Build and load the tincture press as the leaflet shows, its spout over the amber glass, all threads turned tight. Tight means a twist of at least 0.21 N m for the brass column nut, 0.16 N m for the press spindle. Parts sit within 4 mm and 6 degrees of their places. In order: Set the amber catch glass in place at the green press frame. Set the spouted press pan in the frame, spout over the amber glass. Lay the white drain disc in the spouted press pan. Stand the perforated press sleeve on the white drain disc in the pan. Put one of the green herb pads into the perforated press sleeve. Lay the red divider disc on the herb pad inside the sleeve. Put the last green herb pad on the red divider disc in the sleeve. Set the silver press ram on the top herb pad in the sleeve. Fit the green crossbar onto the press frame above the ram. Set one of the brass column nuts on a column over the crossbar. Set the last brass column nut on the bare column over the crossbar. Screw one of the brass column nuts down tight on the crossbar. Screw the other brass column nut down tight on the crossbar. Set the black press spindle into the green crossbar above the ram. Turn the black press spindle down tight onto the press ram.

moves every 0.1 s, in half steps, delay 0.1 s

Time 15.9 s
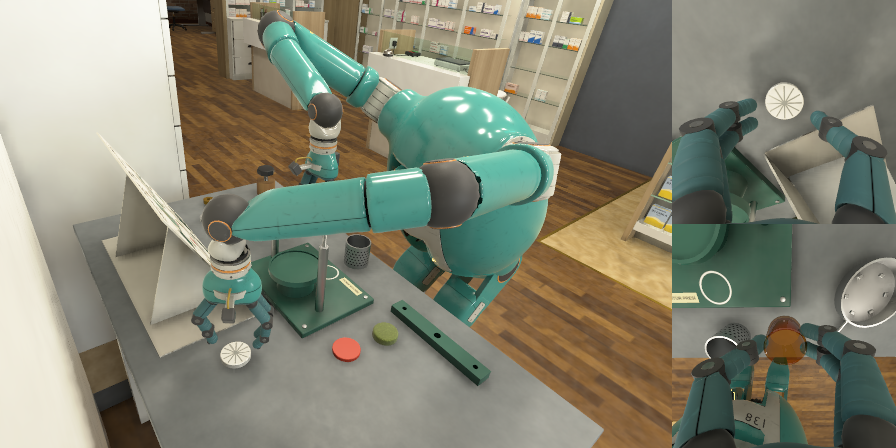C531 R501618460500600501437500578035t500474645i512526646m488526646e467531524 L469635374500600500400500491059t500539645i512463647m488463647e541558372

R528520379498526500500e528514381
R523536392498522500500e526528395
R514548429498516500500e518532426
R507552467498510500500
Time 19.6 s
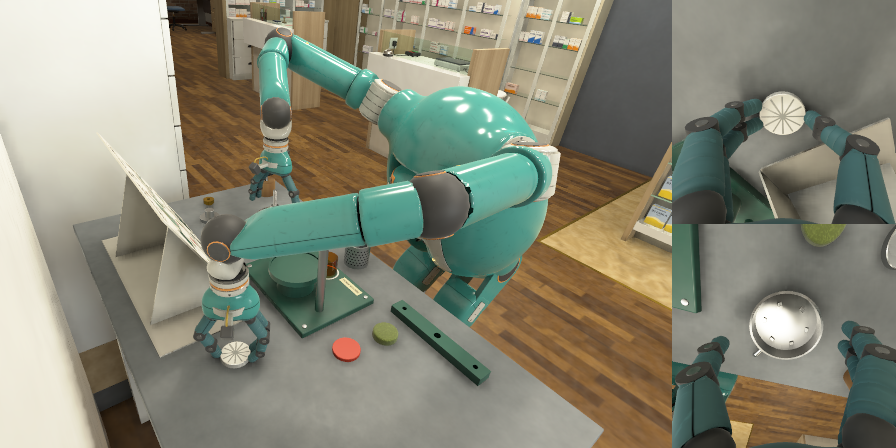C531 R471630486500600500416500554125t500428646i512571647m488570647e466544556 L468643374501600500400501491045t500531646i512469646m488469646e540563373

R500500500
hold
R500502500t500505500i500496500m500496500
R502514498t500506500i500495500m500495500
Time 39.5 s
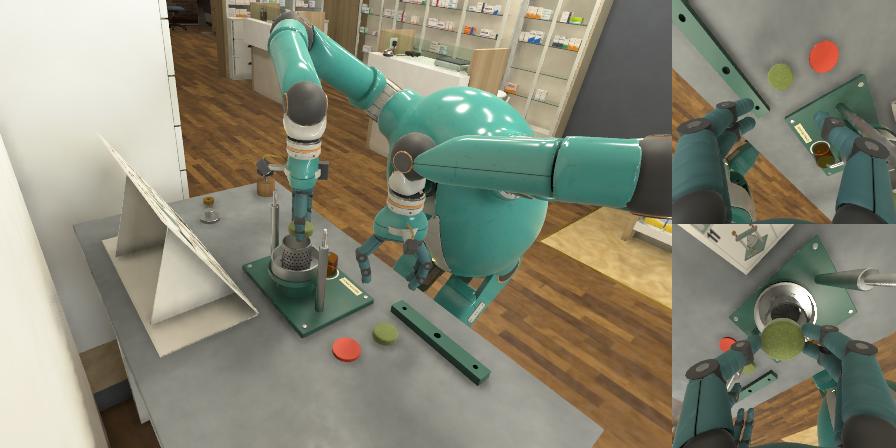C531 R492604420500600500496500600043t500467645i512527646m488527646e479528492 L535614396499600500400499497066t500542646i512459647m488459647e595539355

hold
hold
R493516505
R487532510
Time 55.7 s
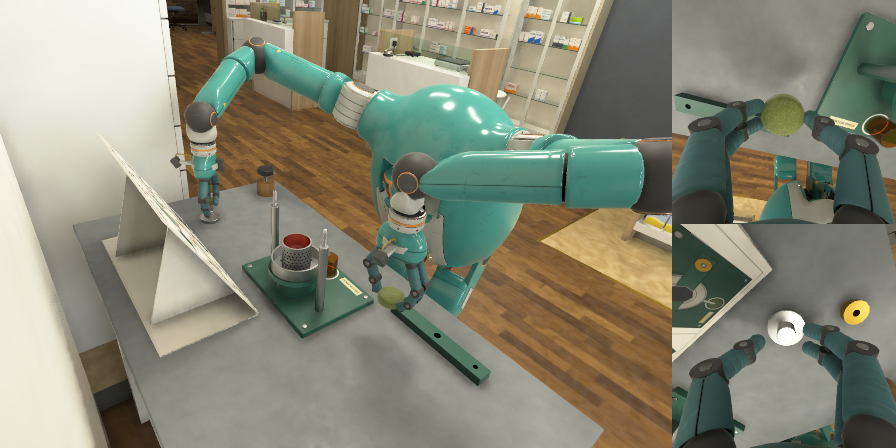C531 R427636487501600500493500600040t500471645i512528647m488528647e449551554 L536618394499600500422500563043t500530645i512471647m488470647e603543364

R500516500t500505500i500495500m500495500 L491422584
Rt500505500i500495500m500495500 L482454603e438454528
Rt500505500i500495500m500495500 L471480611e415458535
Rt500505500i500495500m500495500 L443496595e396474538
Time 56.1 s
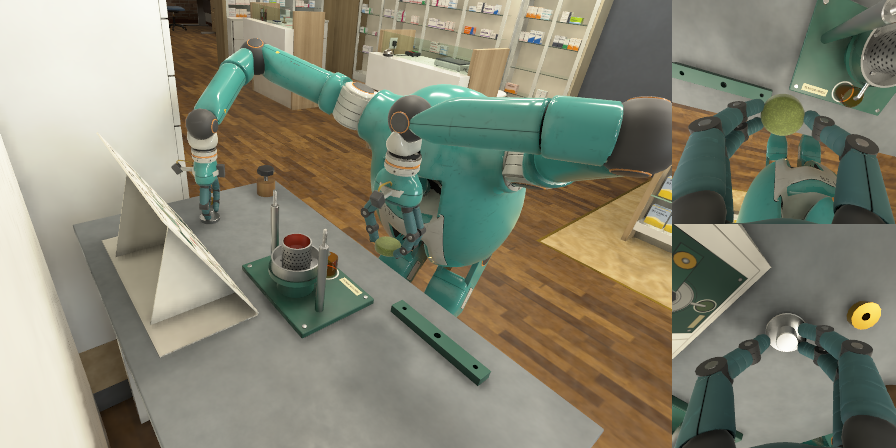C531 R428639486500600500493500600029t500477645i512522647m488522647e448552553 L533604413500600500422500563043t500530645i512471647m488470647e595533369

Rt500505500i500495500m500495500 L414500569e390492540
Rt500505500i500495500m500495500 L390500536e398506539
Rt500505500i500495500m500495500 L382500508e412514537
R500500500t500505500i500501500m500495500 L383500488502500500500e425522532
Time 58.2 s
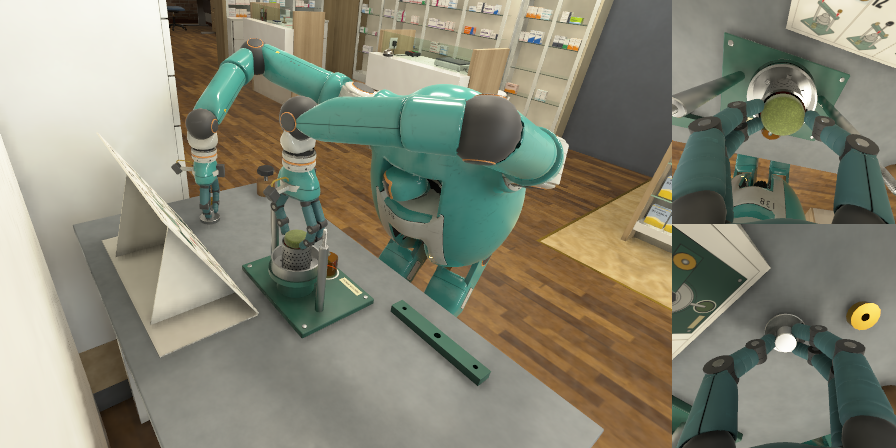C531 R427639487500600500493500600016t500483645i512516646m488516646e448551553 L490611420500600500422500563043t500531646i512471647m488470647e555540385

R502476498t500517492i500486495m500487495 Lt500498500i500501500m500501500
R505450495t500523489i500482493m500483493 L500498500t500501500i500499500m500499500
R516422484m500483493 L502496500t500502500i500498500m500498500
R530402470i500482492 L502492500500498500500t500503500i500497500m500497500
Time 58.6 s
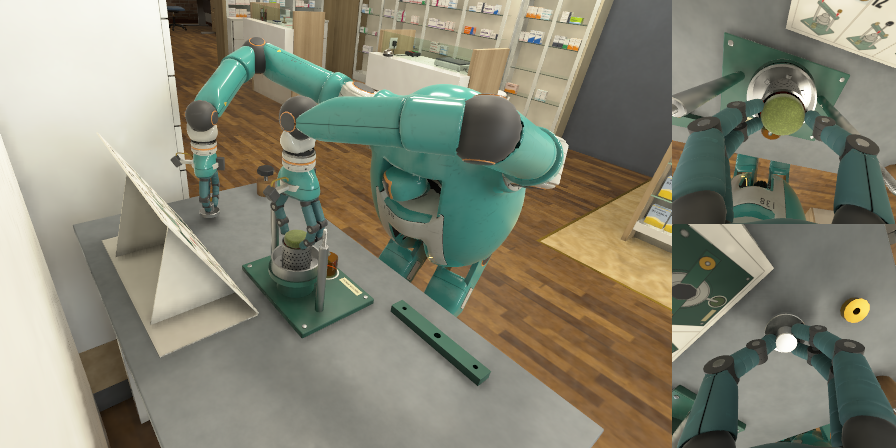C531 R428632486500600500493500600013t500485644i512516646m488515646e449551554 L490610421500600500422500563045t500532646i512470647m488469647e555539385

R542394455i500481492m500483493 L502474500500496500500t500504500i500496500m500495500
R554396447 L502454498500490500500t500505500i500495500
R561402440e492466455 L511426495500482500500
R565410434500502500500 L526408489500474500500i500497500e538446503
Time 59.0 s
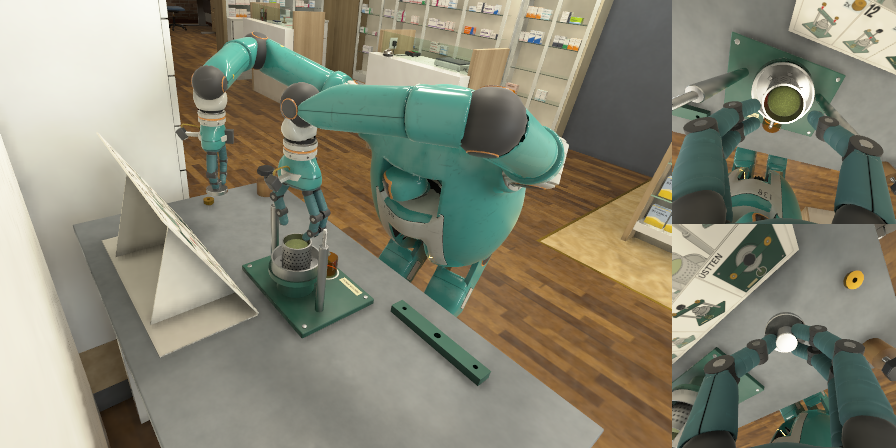C531 R438610476500600500493500600013t500485644i512516646m488515646e449547552 L490603420500600500419500558054t500536646i512466647m488464647e556537385

R570414429 L554410477500466502500
R572420427 L581430467500460500500
R575426423 L601466457500456498500
R577434420 L607500452500456500500
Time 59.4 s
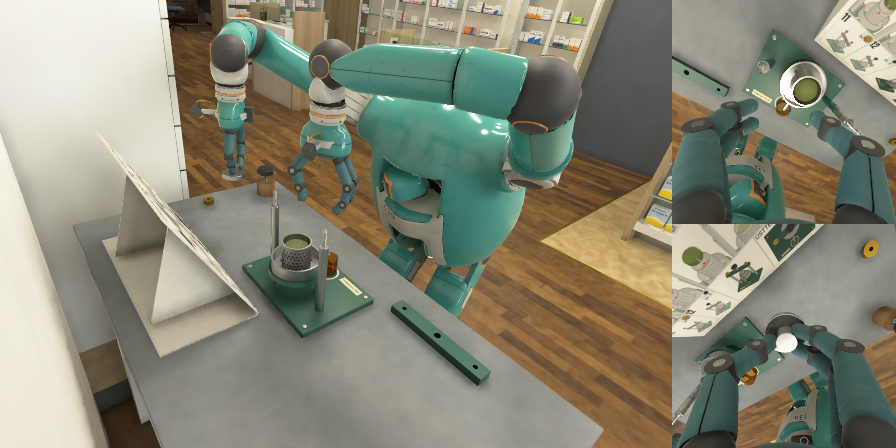C531 R453592461499600500494500600013t500485644i512516646m488515646e448538538 L503586415499600500406499535057t500538646i512464647m488464647e568526383

R580442416e515450405 L608528450500454500500e609500458
R582448414500502498500e523450402 L605544452500454498500e606508464
R586460413e530456399 L601556455500452498500e599518469
R586476413e534466398 L594564458500452500500e597528473
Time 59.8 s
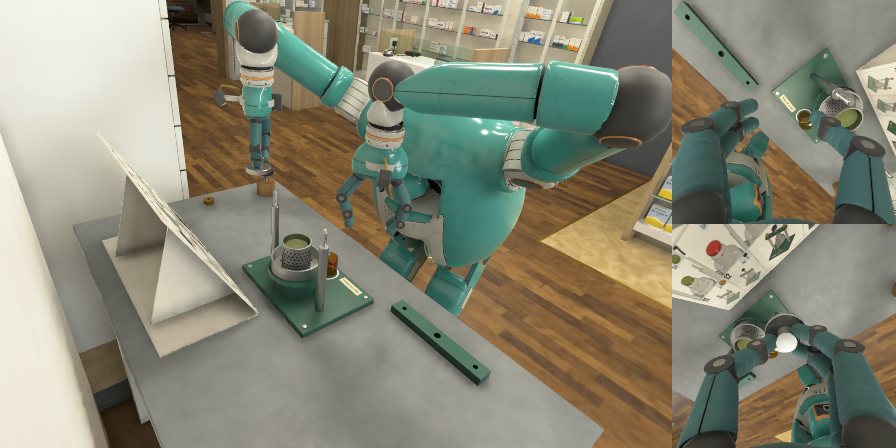C531 R470580443500600500495500600013t500485644i512516646m488515646e450528518 L526593404499600500400499502057t500538646i512464647m488464647e592526374

R587502411e536478398 L590570458500454500500e592534478
R582532416e533494402 L588576459500454498500e589538482
R563568436e521512418 L584582463500456498500e582542487
R540590457e508526441 L577588466500458500500e576544492
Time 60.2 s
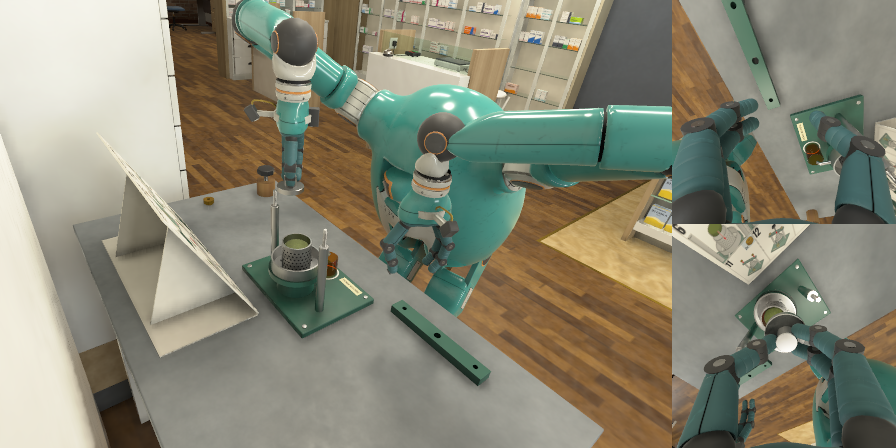C531 R488584424500600500495500600013t500485644i512516646m488515646e458523496 L546608396499600500406499467057t500538646i512464647m488464647e612533369

R519586478e499528462 L567590471500462500500
R509564491 L556590475500466500500
R502534498 L537576483500476500500
L519558491500484498500
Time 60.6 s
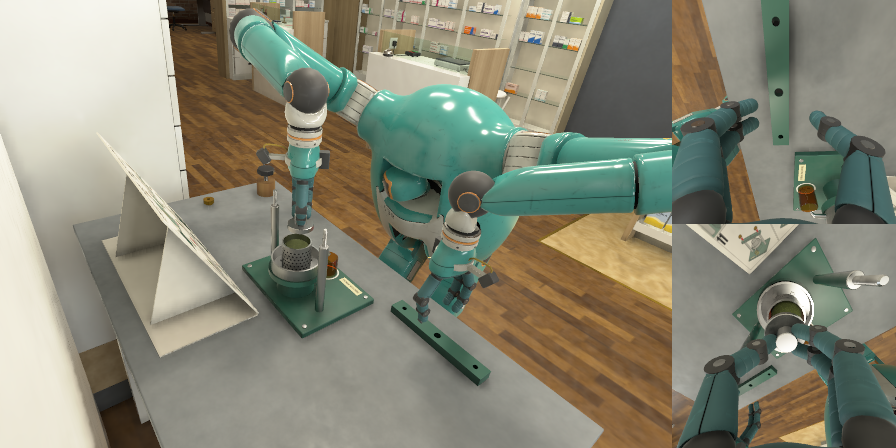C531 R492600420500600500495500600013t500485644i512516646m488515646e458528486 L560628390499600500418500443057t500538646i512464647m488464647e626542367

L508530497498492498500
L502510498
hold
L500500500
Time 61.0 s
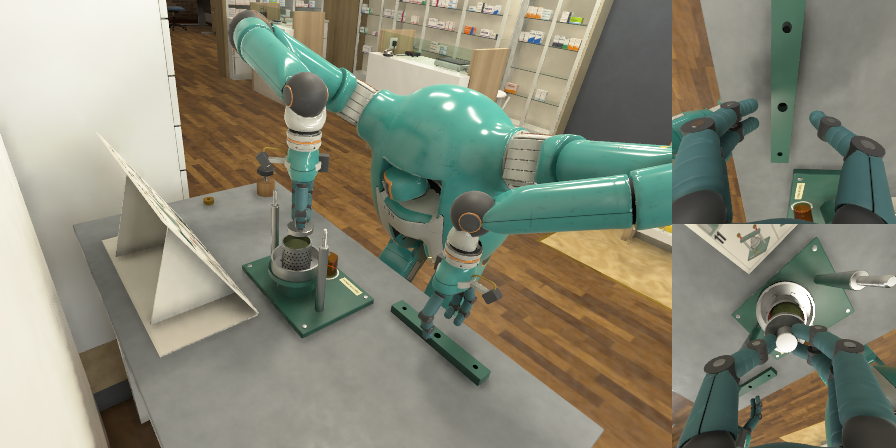C531 R492600420500600500495500600013t500485644i512516646m488515646e458529486 L561633389500600500421500439057t500538646i512464647m488464647e626545366

R498502500 L500502502t500496500i500504500m500504500
R494518501 L499512504t500495500i500505500m500505500
R488534502 L499526504502500500500t500495500i500505500m500505500
R490530501 L499534504t500494500i500505500m500505500
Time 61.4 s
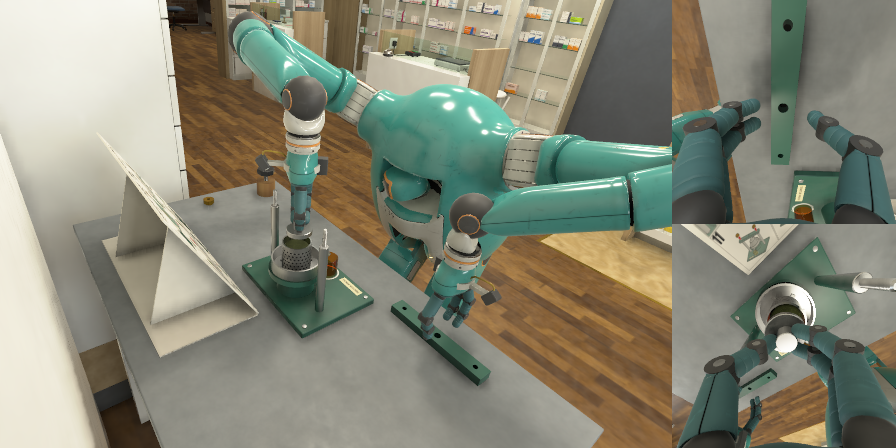C531 R491603420500600500495500600013t500485644i512516646m488515646e457530486 L561635389500600500421500439050t500534646i512467647m488467647e625546366

R496516499 L500536502t500494500i500505500m500505500
R500510500 L500526500t500494500i500505500m500505500
R502512500 L500516500t500494500i500505500m500505500
R502512500 Lt500494500i500505500m500505500
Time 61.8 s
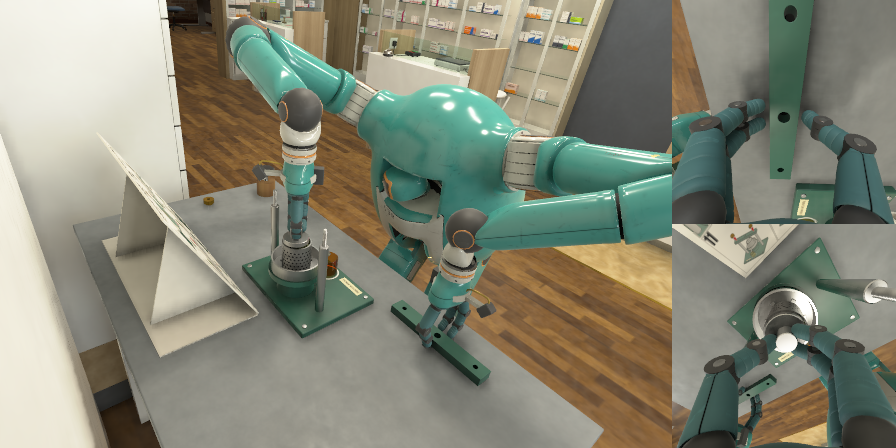C531 R490607420500600500495500600013t500485644i512516646m488515646e456532486 L561641390500600500421500439039t500528646i512472647m488472647e623548364

R500510500 Lt500494500i500505500m500505500
R500504500 Lt500494500i500505500m500505500
Lt500500499i500505500m500505500
Lt500495498i500503499m500503499
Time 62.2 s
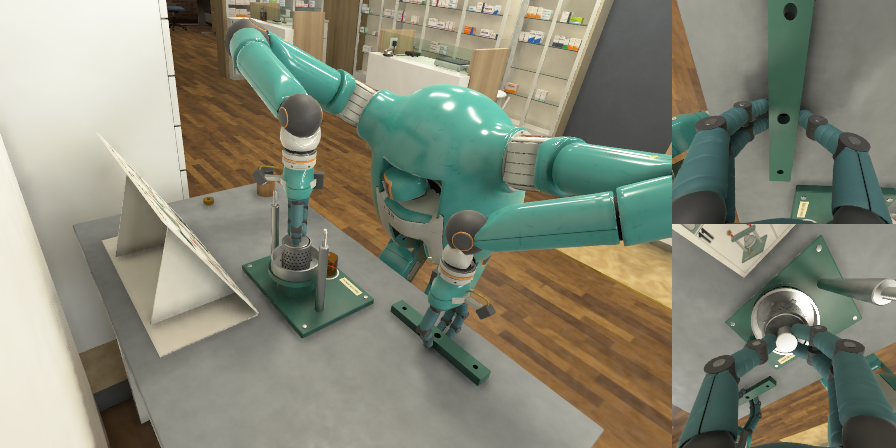C531 R490609420500600500495500600013t500485644i512516646m488515646e456533485 L561642390500600500421500439029t500523646i512477647m488477647e622549364

Lt500485495i500510497m500510497
R500500500t500516493i500485494m500487495 Lt500475490i500516494m500516494
R500498500t500506498i500495499m500496499 Lt500474488i500518493m500518493
Rt500499500i500501500m500501500 Lt500474489i500519493m500519493
R500494500t500498500i500502500m500502500 Lt500475489
R500488500t500497500i500503500m500503500 L500496500
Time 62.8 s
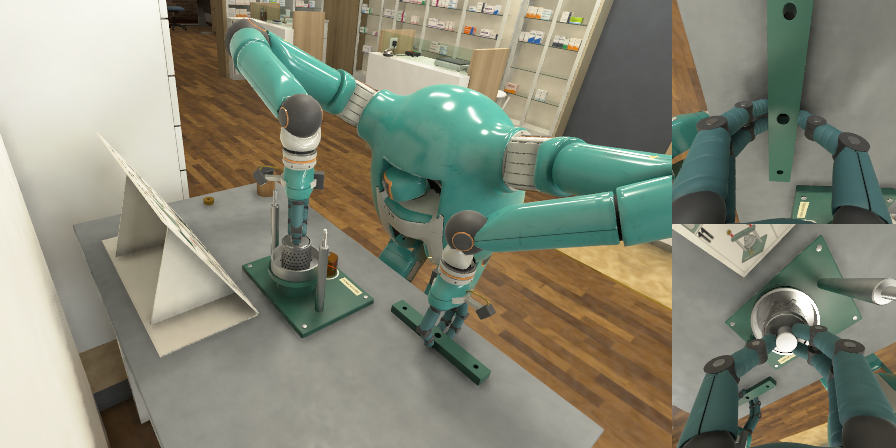C531 R490609420500600500495500600016t500484645i512517647m488516646e456533485 L561642390500600501421500439026t500521645i512478646m488478647e622549364

R500468500500502500500t500497499i500504499m500504499 L496476503
R500446502t500487500i500512500m500513500 L487450506e501476508
R500414502500502500500t500485500i500513500m500514500e516462516 L465426520e479462507
R500386500500504500500e522452517 L441410532e451454507
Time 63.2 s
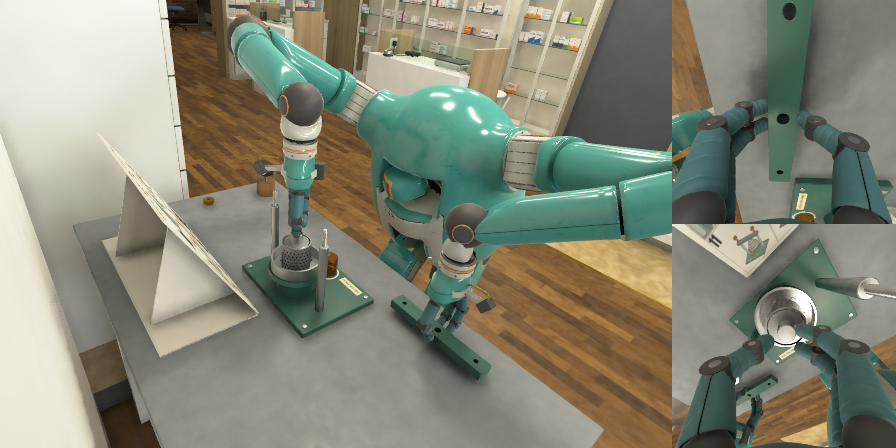C531 R490603420500600500496500600026t500479645i512522646m488521646e457531487 L560637390500600501421500439026t500521645i512478646m488478647e623546365

R500372500500506500500e526452516 L422406542e426448508
R498370502502506500500e526456514 L413408547e415448515
R493368505500504500500e529460512 L409412548e409450520
R482376512500506500500e524464513 L408416550e410452526
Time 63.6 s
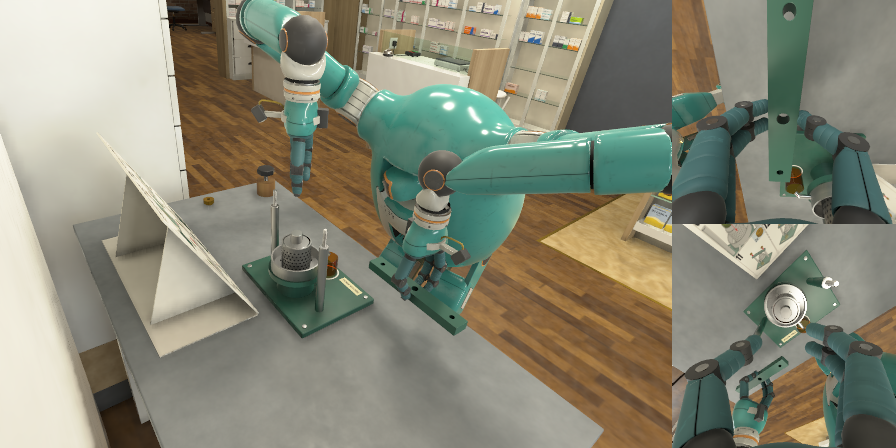C531 R490576420500600500499500600048t500467645i512532647m488532646e462521490 L545618398500600500421500439026t500521645i512478646m488478647e608536367

R448408529500506500500e502480533 L404418552e409456534
R411446549500506500500e477500553 L402422551e410460540
R387480561502506500500e463516566 L400426553e409466544
R382494567502506500500e463520568 L400428553e410472551
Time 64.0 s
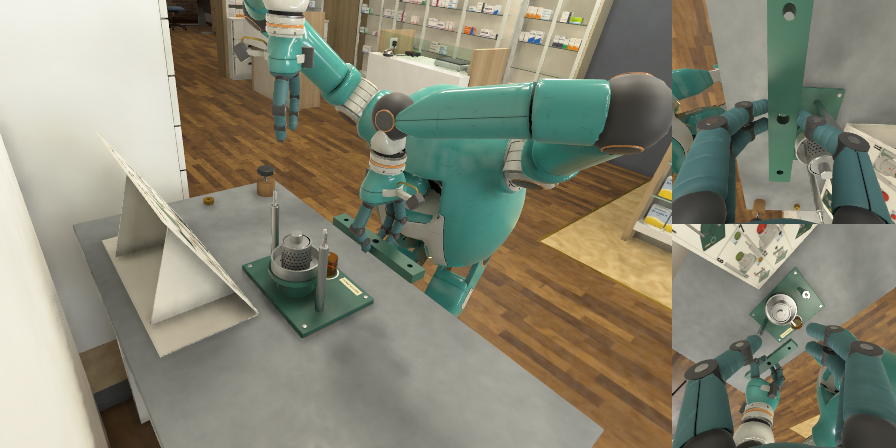C531 R480556426500600500503500600049t500466645i512532647m488532646e462517497 L525601409500600500421500439026t500521645i512478646m488478647e588527374

R382502567500508500500 L400436553e412478557
R384502565500508502500 L404448552e415486559
R384500565502506502500 L422472542e431496547
R382498565500506502500 L446496527e454504530
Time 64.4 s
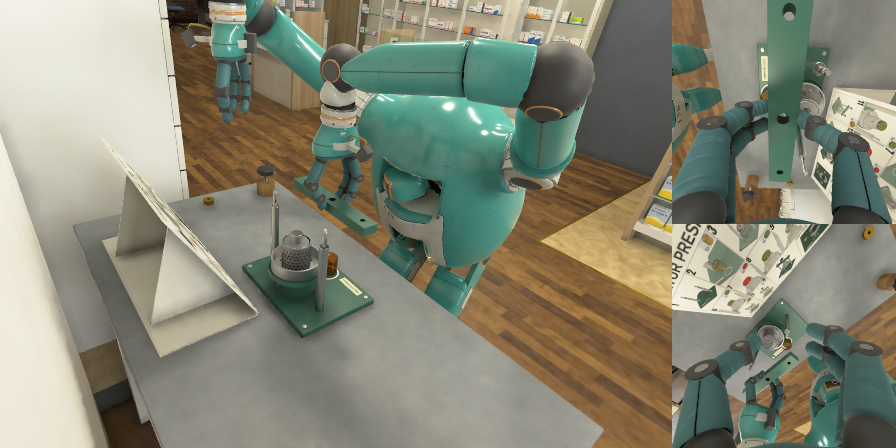C531 R454556440500600500509500600049t500466645i512532647m488532646e455522512 L503588421501600500421501439026t500521645i512478646m488478647e569522386

R383500563500508502500 L474506513e476506513
R382502565502508500500 Le494502503
R385500563502506500500
R384500565500506502500 L500498498
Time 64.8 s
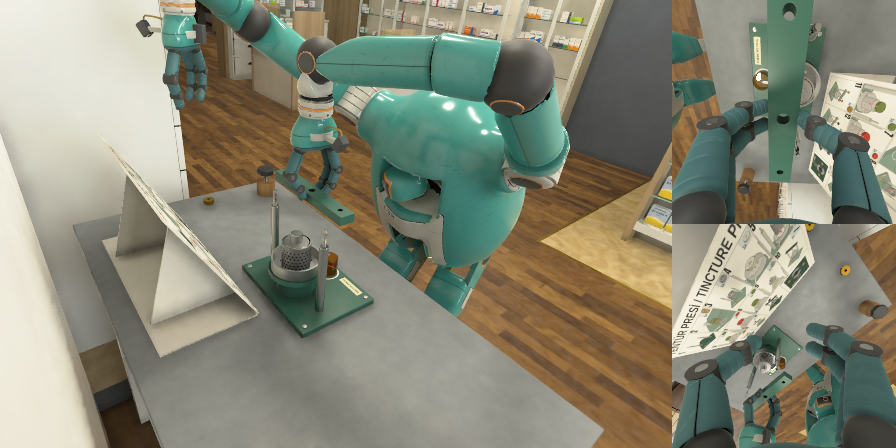C531 R429555454501600500514500599049t500466645i512532647m488532646e451526520 L496588425500600500421500439026t500521645i512478646m488478647e562523390

R384500565500508502500
R387500563500508502500
R408502550502506502500
R433504535e503496464
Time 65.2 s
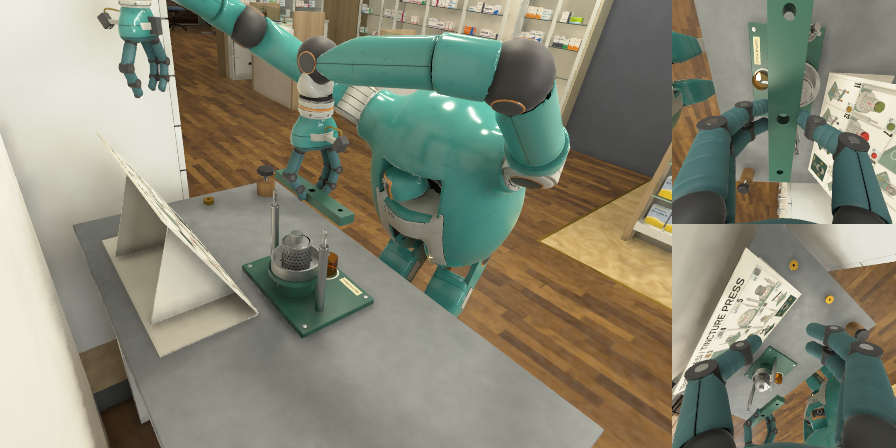C531 R405556468501600499519500598049t500466645i512532647m488532646e449529519 L496588424500600500421500439026t500521645i512478646m488478647e562523390

R446504527502502502500e506496456
R446502527500504502500e504506438
R448534527500504502500
R450580526502506502500
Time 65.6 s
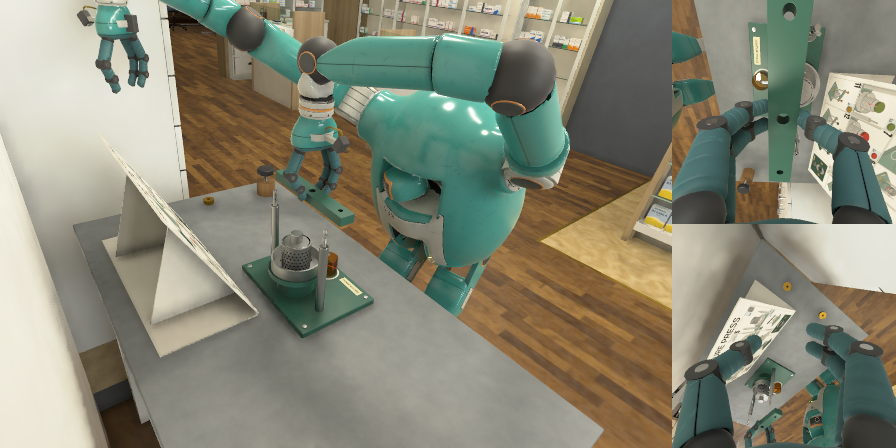C531 R391556476501600500522500598049t500466645i512532647m488532646e450530509 L496588424500600500421500439026t500521645i512478646m488478647e562523390

R465612520502506502500
R485624508500506500500
R498626502498506500500
R502630498498506500500
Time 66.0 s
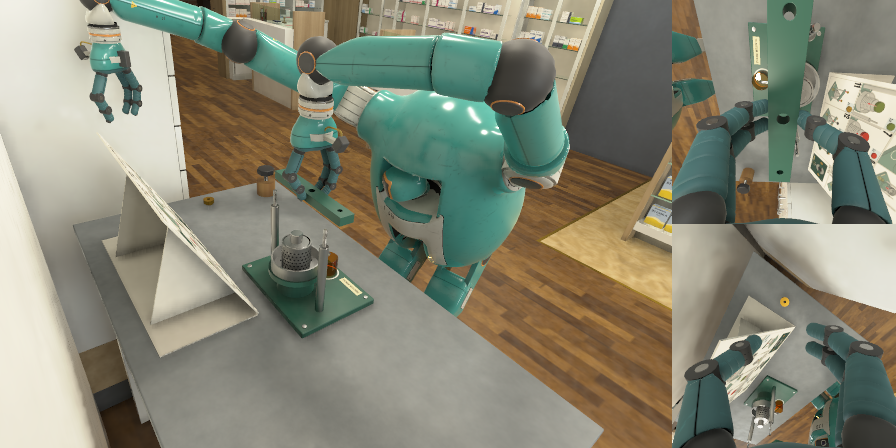C531 R384578480500600501525499597049t500466645i512532647m488532646e445539518 L496588424500600500421500439026t500521645i512478646m488478647e562523390

R502632498498506502500
R500632500500506502500
R500630502500506500500
R500628500500506500500e490536501
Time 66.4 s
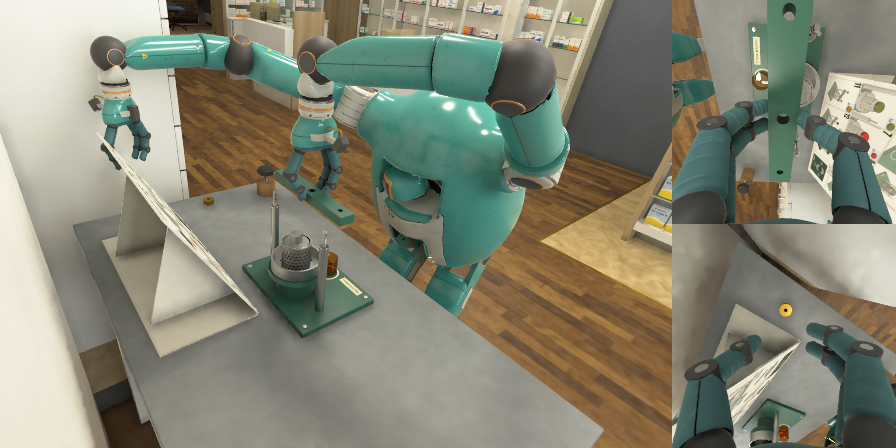C531 R384606479500600500530500595049t500466645i512532647m488532646e442548527 L496588424500600500421500439026t500521645i512478646m488478647e562523390

R500610500e492530497
R500584500498502500500 Lt500476490i500520492m500520492
R500552500
hold
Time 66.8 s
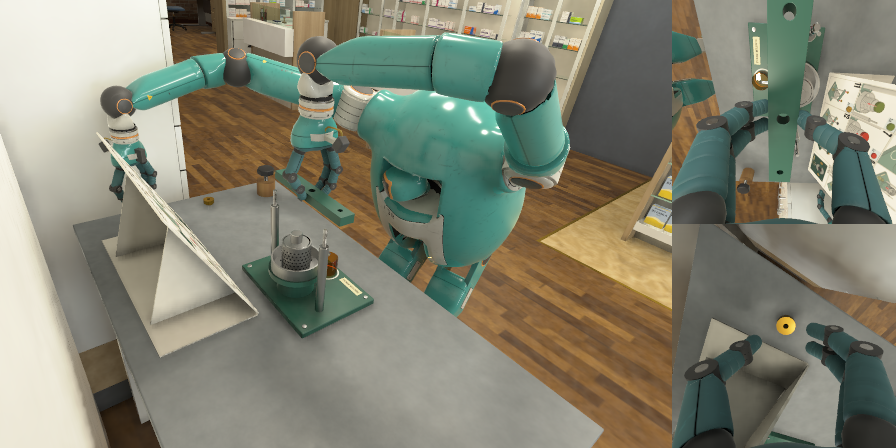C531 R384630480500600500533500595049t500466645i512532647m488532646e440555527 L496588424500600500421500439026t500521645i512478646m488478647e562523390

hold
R500498500
Ri500499500
R502510500t500504500i500495500m500496500 L493502495
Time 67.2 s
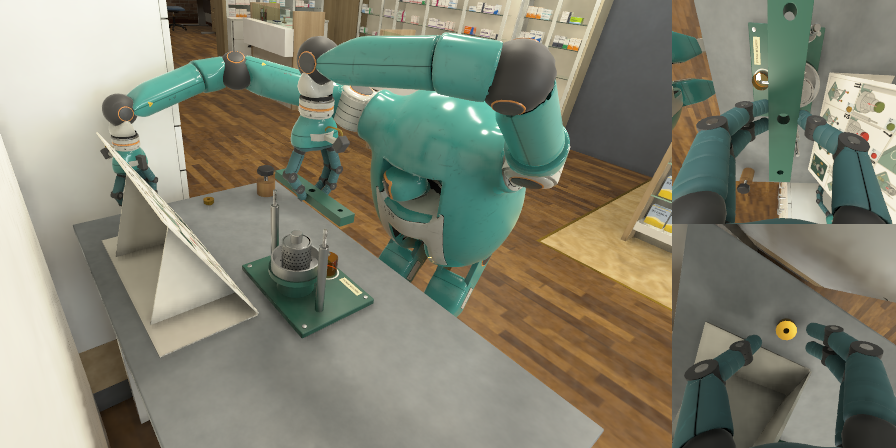C531 R384632479500600500533500594049t500466645i512532647m488532646e440556527 L496588424500600500421500439026t500521645i512478646m488478646e562523390

R504524499 L482506487
R504534499i500495500m500495500 L476508481
R502536500t500504500i500495500m500496500 L474508480
R502528500t500504500i500495500m500496500 L480508485
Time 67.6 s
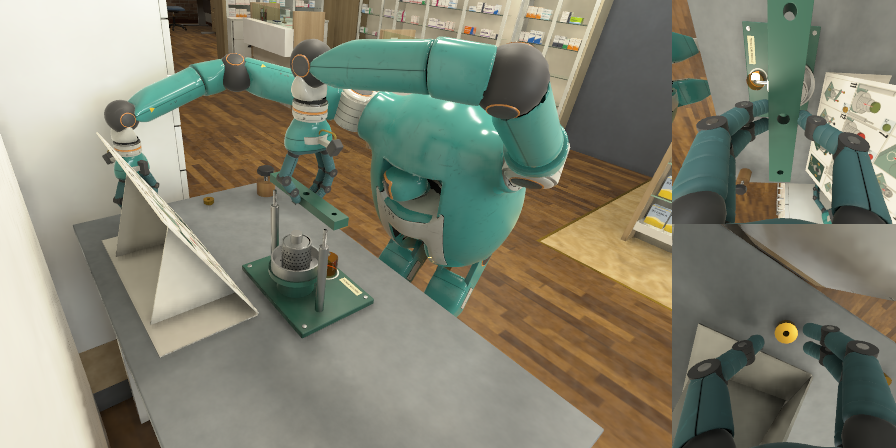C531 R385637479500600500533500594042t500470645i512528647m488529646e440558526 L493589422500600500421500439026t500521645i512478646m488478646e560524390

R500518500t500504500i500495500m500496500 L491508495
R500508500500500502500t500504500i500495500m500496500 L498508500
R500504500t500504500i500495500m500496500 L502510500
Rt500504500i500495500m500496500 L502506500
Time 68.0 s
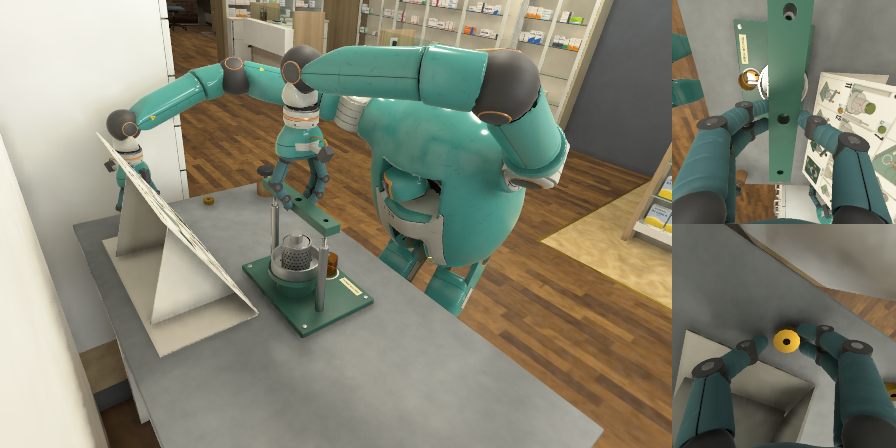C531 R385641479500600500533500594032t500474645i512523647m488524646e439560526 L490591420500600500421500439026t500521645i512478646m488478646e559526390

Rt500504500i500495500m500496500 L500502500
Rt500504501i500495500m500496501
Rt500499501i500499500m500496501
Rm500495500
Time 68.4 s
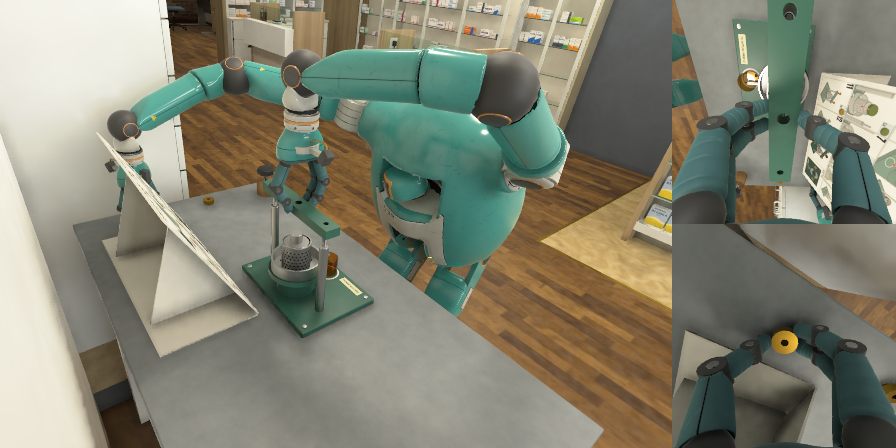C531 R385641479499600500533500594024t500478645i512518647m488520646e439560526 L490593420500600500421500439026t500521645i512478646m488478646e558527390

Rm500497500 L500506500
Rt500512496i500491497m500493497 L500520500
Rt500520492i500486495m500489495 L500530500
Rt500514495i500491497m500493497 L500532500
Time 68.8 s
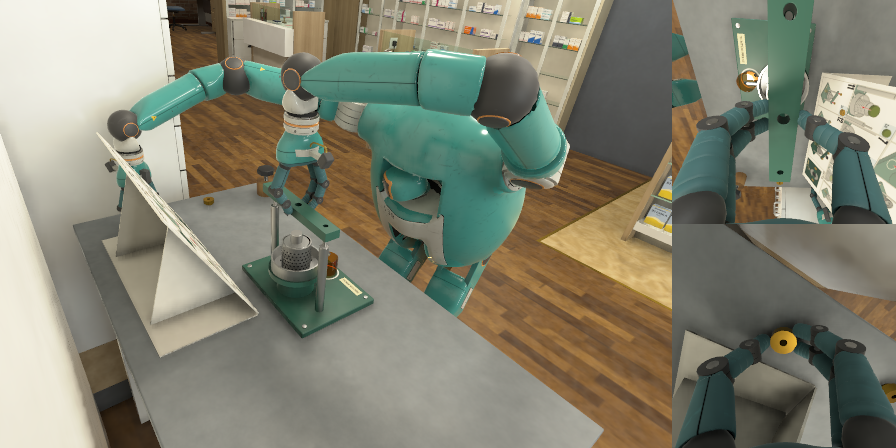C531 R385641479499600500533500594023t500477646i512517647m488517647e439560526 L490595420500600500421500439026t500521645i512478646m488478646e558528390

Rt500515495i500489497m500491497 L500524502
Rt500516494i500487495m500488495 L500514500
Rt500518493i500486494m500487495 L500506500
Ri500485494m500486495
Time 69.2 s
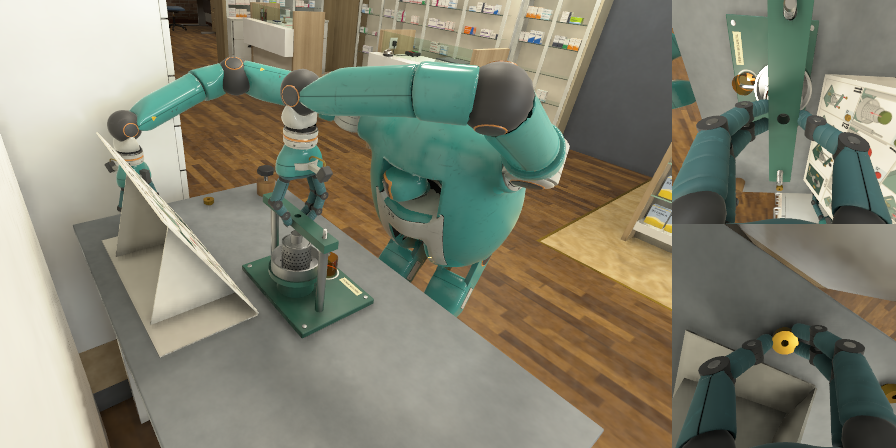C531 R385641479499600500533500594020t500480645i512517647m488518646e439560526 L490600420500600500421500439026t500521645i512478646m488478646e557530389

Rt500518493
Rt500519493
Rt500519492i500485494m500485494 Lt500477490i500518493m500519493
R500484500t500520492 Lt500489496i500509497m500509497
R500462500i500484494 Lt500501500i500500501m500500501
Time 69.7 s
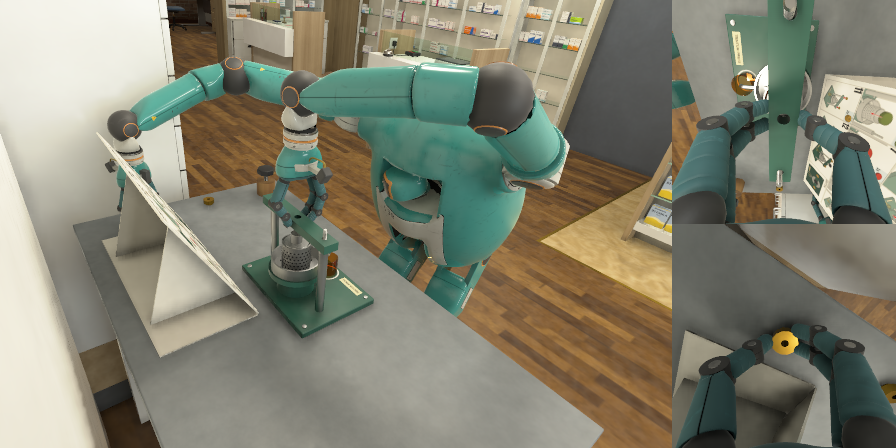C531 R385641479499600500533500594020t500480645i512516646m488518646e439560526 L490600420500600500421500439026t500521645i512478646m488478646e557530389

R500430500m500484494 L502498500t500502500i500499500m500498500
R502402500t500521491i500483493 L500494500t500503500i500497500m500497500
R502384500t500523490i500481492m500482493 L502482498t500503500i500496500m500496500
R502376500e510454499 L505466493500498500500t500509500i500491500m500492500
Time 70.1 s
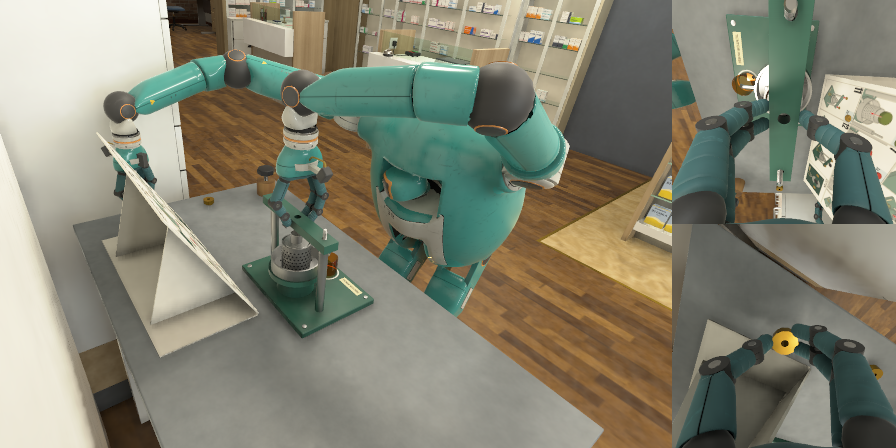C531 R385628479499600500533501594020t500480645i512516646m488517646e440555528 L490600420500600500421500439031t500524646i512476647m488476647e557530389

R500372500500498498500 L519458466500492500500t500509500m500492500
R500372498 L537458432500482500500e556478473
R511378491502498500500 L551462406500474500500e572480463
R529384482502498500500 L557466395500468500500e580488458
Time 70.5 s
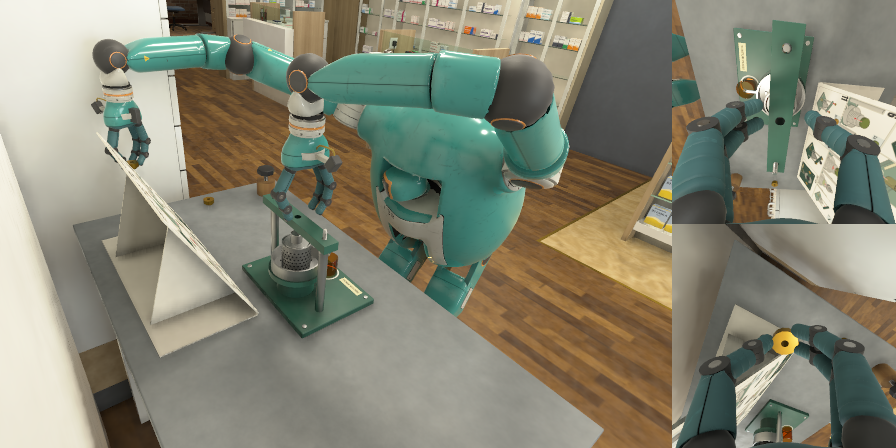C531 R385601479500600500532501595019t500480645i512516646m488517646e443546527 L494592413500600500425500434047t500533646i512468647m488468647e564526386

R555414465 L559472391500466500500e578496460
R584456447500498500500 L559478389500464500500e575500466
R602486435 L559480389500464500500e572502471
R608498432500498498500 L559480389500464500500
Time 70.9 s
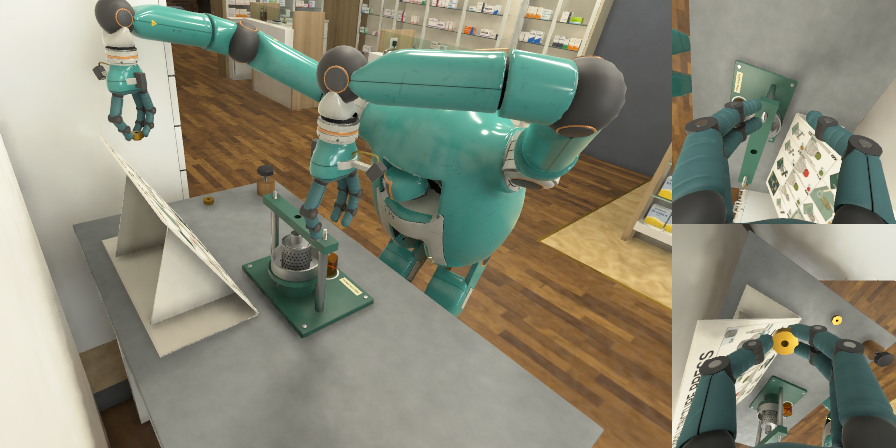C531 R396583472499600500531500595019t500480645i512516646m488517646e445539527 L506586390499600500444500417049t500534646i512468647m488467647e581525377

R608500430 L559486391500466498500
R608500430 L559492395500468498500
R608502430498498498500e507480475 L548500412500476500500
R608500432 L535508436498484500500
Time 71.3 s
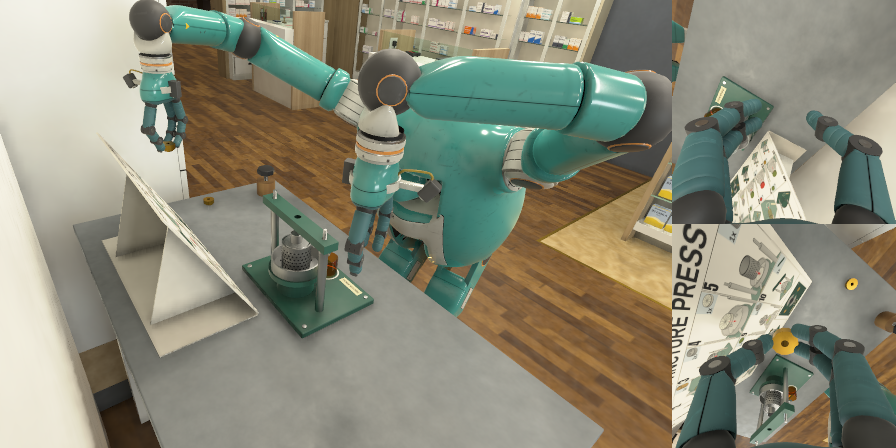C531 R419582457499600501530500595019t500480645i512516646m488517646e446536526 L519583366500600501466501406049t500534646i512468647m488467647e594527372

R608500432500498500500 L521512462498490498500
R606500432500498500500
R608500432
R608500434500498498500e519476436
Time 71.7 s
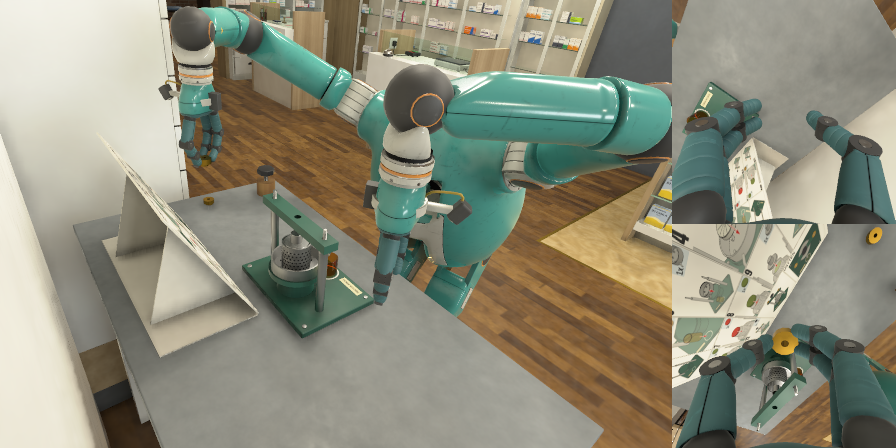C531 R442582443499600500528500596019t500480645i512516646m488517646e448532517 L524584357500600501474501403049t500534646i512468647m488467647e598529371

R608500432e526474429
R608500430498498498500e530476425
R608500430e533482422
R606498433500498500500e539482418
